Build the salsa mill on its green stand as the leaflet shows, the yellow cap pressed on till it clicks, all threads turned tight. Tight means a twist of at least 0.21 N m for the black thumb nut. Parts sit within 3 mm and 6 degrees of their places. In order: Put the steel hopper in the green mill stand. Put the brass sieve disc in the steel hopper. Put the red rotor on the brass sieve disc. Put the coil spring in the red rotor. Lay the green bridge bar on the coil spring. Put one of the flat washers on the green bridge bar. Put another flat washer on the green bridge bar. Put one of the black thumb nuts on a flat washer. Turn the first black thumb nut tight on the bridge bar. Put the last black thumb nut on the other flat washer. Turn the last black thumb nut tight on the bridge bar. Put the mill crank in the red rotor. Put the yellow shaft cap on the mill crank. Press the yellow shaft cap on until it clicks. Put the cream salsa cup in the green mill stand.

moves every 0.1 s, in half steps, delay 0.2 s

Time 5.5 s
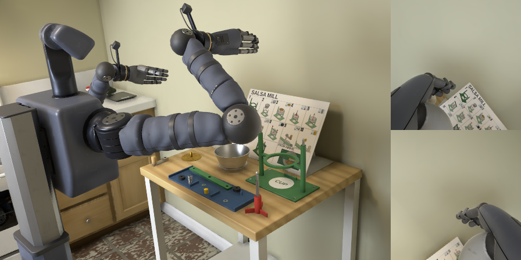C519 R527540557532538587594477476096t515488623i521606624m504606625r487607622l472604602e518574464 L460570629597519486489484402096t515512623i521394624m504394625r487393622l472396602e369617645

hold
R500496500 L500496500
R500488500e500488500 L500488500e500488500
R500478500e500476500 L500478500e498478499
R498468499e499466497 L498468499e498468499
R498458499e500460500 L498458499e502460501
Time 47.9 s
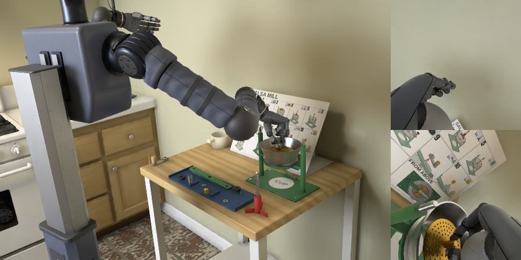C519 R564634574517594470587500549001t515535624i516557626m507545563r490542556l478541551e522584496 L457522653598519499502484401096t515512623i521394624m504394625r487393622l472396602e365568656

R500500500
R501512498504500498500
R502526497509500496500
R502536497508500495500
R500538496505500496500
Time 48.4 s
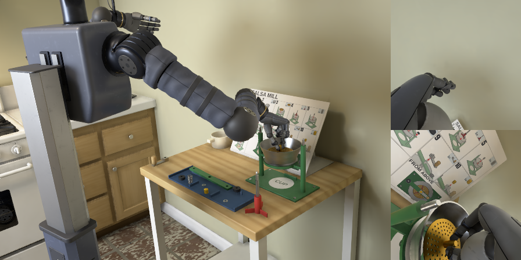C519 R564638573519595474587496549001t515535624i516557626m507545563r490542556l478541551e521585494 L457522653598519499502484401096t515512623i521394624m504394625r487393622l472396602e365568656

R498532499
R500526500
R499520502
R500514500
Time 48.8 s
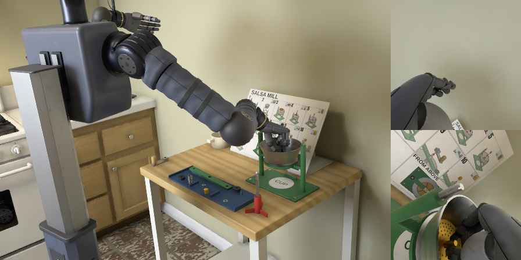C519 R564644573520595475587495549001t515535624i516557626m507545563r490542556l478541551e518588494 L457522653598519499502484401096t515512623i521394624m504394625r487393622l472396602e365568656

R500506500
hold
hold
Rt501505499i501496499
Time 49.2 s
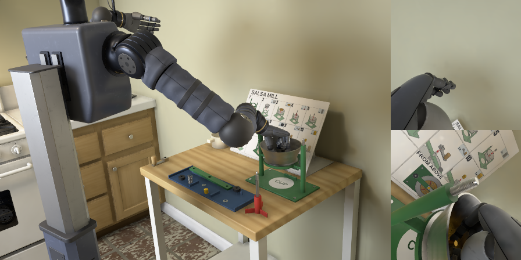C519 R564646573520595475587494549002t514534625i516557626m507545563r490542556l478541551e518589494 L457522653598519499502484401096t515512623i521394624m504394625r487393622l472396602e365568656

Rt499500500i500499500
Rt500498500i500501500
Rt500497500i499503500
Rt500496500i499504500
Rt500494500i499508500m500500502r500499502l500499501
Rt501497500m500499506r500497503l501497503
Ri500504499m500499504r500498506l500498505
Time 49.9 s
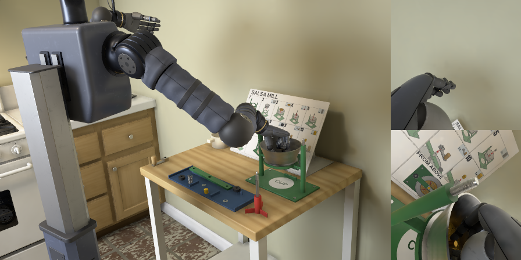C519 R564646573520595475587494549009t514530625i515561626m507545563r490542556l478541551e518589494 L457522653598519499502484401096t515512623i521394624m504394625r487393622l472396602e365568656

Rm500499507
Rm500501504r500500503l500500502
Rr500500502l500501503
Rm500500502r500500502
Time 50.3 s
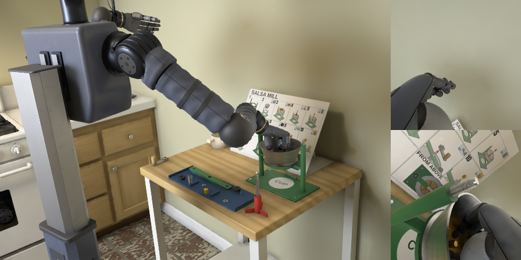C519 R564646573520595475587494549012t515528625i515565625m507544570r490540562l478539556e518589494 L457522653598519499502484401096t515512623i521394624m504394625r487393622l472396602e365568656

Rr500500502
Rr500500502l501500501
Rm499500502r500500502l501500501
Re493506500
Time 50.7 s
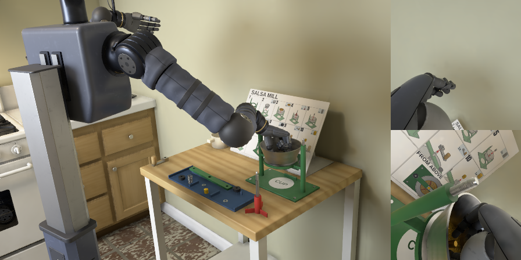C519 R564646573520595475587494549012t515528625i515566625m507544572r490540564l478540558e518588494 L457522653598519499502484401096t515512623i521394624m504394625r487393622l472396602e365568656

Rl500499501e476526501
Rm500500501e462542505
Re454548509
Re449546513
